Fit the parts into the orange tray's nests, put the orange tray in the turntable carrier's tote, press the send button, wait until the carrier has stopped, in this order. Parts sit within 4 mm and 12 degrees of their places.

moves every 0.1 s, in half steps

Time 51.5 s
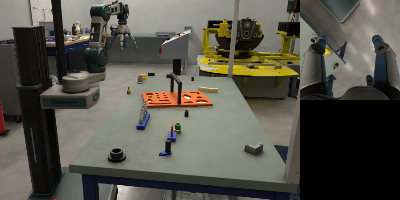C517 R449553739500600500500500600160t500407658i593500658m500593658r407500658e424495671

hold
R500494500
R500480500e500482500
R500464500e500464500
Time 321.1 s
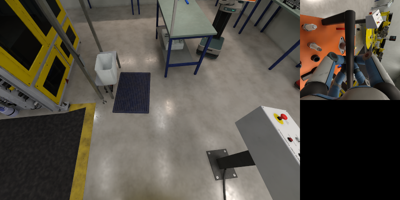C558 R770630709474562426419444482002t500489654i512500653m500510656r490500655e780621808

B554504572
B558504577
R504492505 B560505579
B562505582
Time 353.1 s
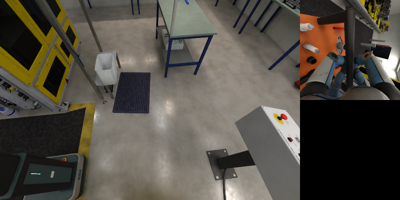C558 R094627207422560481442443558000t500490654i510500652m500509655r490500655e182620259

B506500526
R502500499 B508500532
B510500538
B511500544
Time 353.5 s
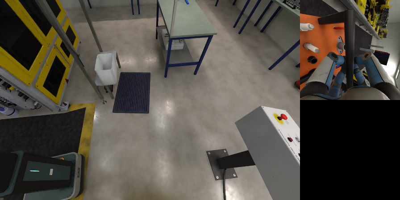C558 R096627191425560473436443552000t500490654i510500652m500509655r490500655e177620253

B512501550
B513501555
B515501559
B516501563
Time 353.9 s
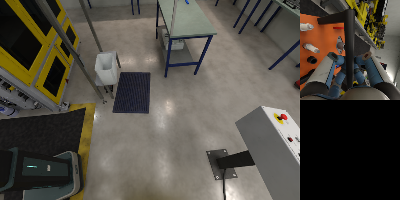C558 R101627167430560460428443540000t500490654i510500652m500509655r490500655e172620242

B517501567
R501498502 B518501571
B520501577
B520501579
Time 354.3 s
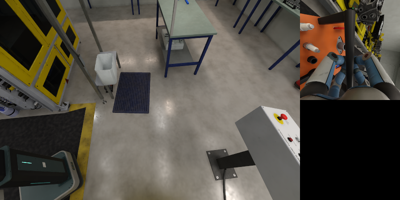C558 R114627137441560446421443523000t500490654i510500652m500509655r490500655e167620227

B520502581
B520502583
B521502583
R502498506 B521502583
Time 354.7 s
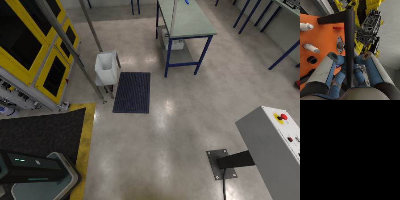C558 R134627111454560434418443505000t500490654i510500652m500509655r490500655e165620208

B521502584
B521502583
B521502582
B521502581
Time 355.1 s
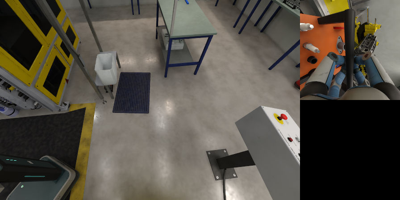C558 R163627087472560425419443484000t500490654i510500652m500509655r490500655e169620189

B520502579
B519502576
B518502573
B518502569
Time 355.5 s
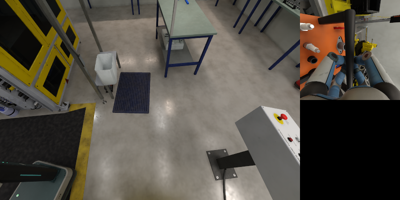C558 R199627072493560420426443464000t500490654i510500652m500509655r490500655e176620173

B517501565
R496498505 B516501561
R495498506 B514501557
B513501553
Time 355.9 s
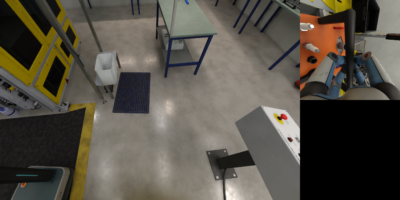C558 R225627066508560420434443451000t500490654i510500652m500509655r490500655e184620161

B512501547
B510501541
B508501535
B507501529
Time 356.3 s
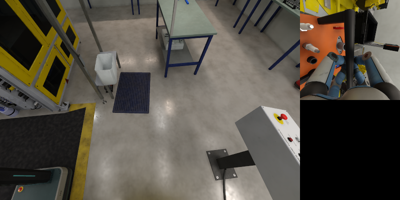C558 R242627065517560422441443443000t500490654i510500652m500509655r490500655e191620155

R494498505 B506501523
B504501516
R492498503 B502501510
R494496505
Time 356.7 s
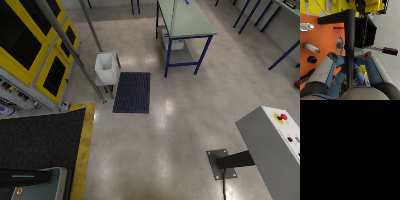C558 R248627065521560423443443441000t500490654i510500652m500509655r490500655e194620152

hold
hold
R496496505 B500500500
B502500500
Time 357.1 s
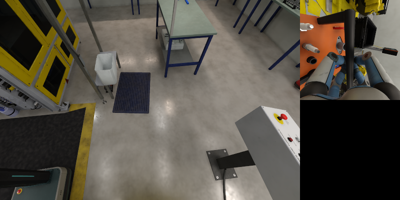C558 R248627066521560423443443441000t500490654i510500652m500509655r490500655e194620152

B508500500
B516500499
B523500496
B530500494
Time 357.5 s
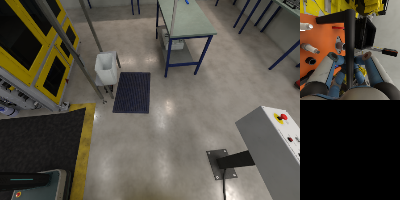C558 R251627058521560423444443440000t500490654i510500652m500509655r490500655e196620146

B536499493
B543499493
B549499494
B554499495
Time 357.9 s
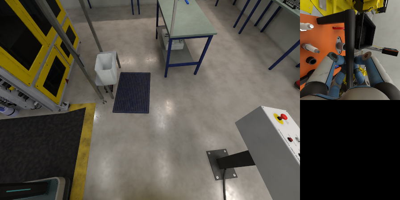C558 R251627041520560422443443441000t500490654i510500652m500509655r490500655e198620128

B558499495
B563499496
R497498502 B566499496
B568499497
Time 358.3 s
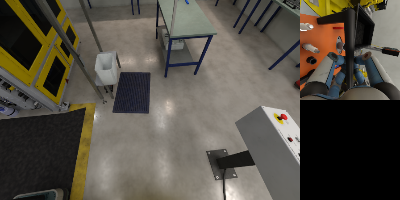C558 R254627010519560422442443442000t500490654i510500652m500509655r490500655e201620101

B570499497
B572499498
B572499498
B571499498
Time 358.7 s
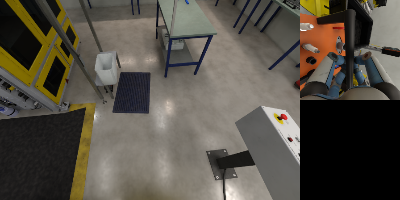C558 R256627000518560422441443442000t500490654i510500652m500509655r490500655e205620070

B569499498
B567499499
B565500499
B561500499
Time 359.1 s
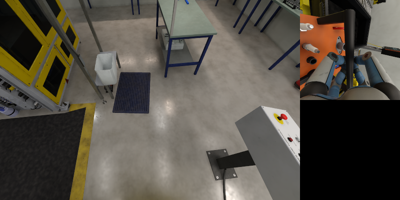C558 R259627000518560422441443443000t500490654i510500652m500509655r490500655e208620041

B557500498
B552500497
B546500498
B540500498
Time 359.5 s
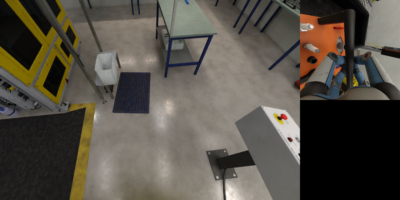C558 R261627000517560422441443443000t500490654i510500652m500509655r490500655e211620018

B534500498
B527500499
B520500500
B513500500
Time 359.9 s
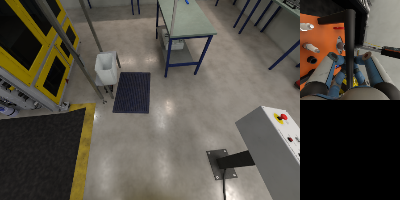C558 R261627000517560422440443443000t500490654i510500652m500509655r490500655e212620006

hold
hold
hold
hold
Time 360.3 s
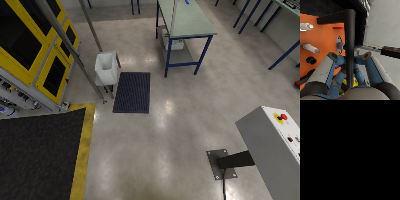C558 R261627000517560422440443444000t500490654i510500652m500509655r490500655e212620004

hold
R507496499
R519494492
R540498479
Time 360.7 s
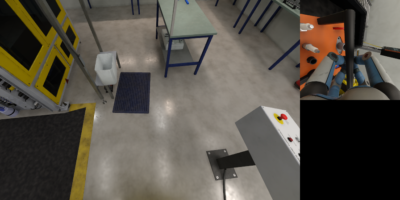C558 R264626000517560422440443444000t500490654i510500652m500509655r490500655e215621003

R554500471
R564500465
R569498462
R571496460499498498500e580508466
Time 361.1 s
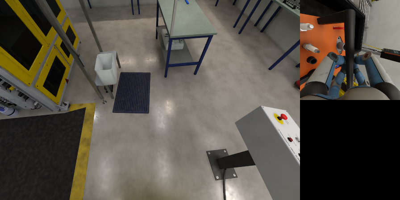C558 R279627000517560422441443443000t500490654i510500652m500509655r490500655e231623000

R571494460e576504474
R567494463e588508473
R570494463e598516470
R565498467500500500500e595518472
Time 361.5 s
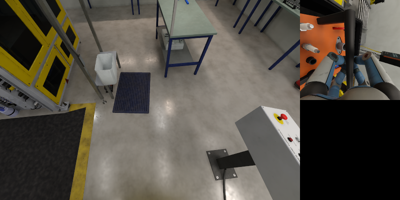C558 R294627000518560422441443442000t500490654i510500652m500509655r490500655e248625000

R554502471e577518478
R534516481e536520485
R515534491e493520491
R502556499e451514502
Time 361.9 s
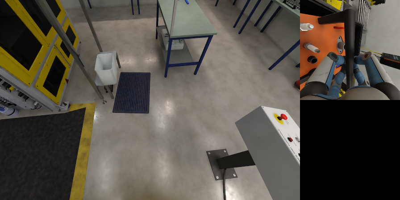C558 R302633000518560422441443443000t500490654i510500652m500509655r490500655e257629000

R495570504e432510510
R495580509
R495580509
R495580509
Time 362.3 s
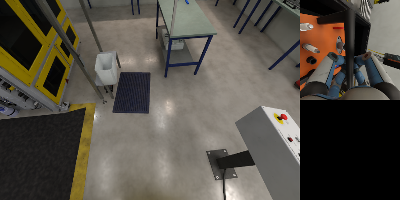C558 R302649000517560422441443443000t500490654i510500652m500509655r490500655e245632000

R493578508
R493574508
R496568508
R496554508
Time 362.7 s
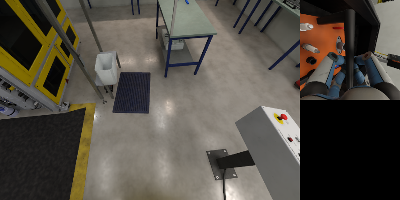C558 R302666000518560422441443443000t500490654i510500652m500509655r490500655e240635000

R496540508
R495524506
R495514506
R496510505
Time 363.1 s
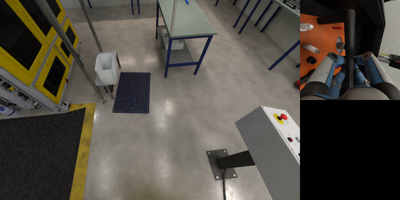C558 R301675000518560422441443443000t500490654i510500652m500509655r490500655e238637000

R496510505
R498510504
R496510505
R496508505
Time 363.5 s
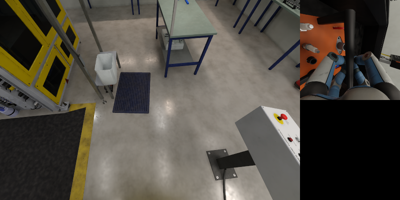C558 R301679000518560422441443443000t500490654i510500652m500509655r490500655e238638000

R496506505
R499502506
hold
hold
R498506504500500500500t500508496i489500494m500484491r516500491
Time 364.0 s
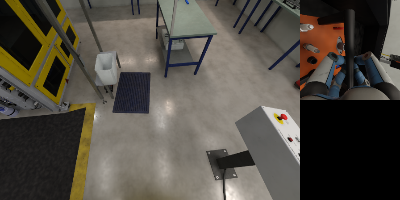C558 R301680000518560422441443443000t500490654i510500652m500509655r490500655e238638000

Rt500499500i499500500m500499500r499500500
Rt500498500i502500500m500502500r498500500
Rt500496500i504500500m500504500r496500500
Rt500488501i513500501m500515500r487500500
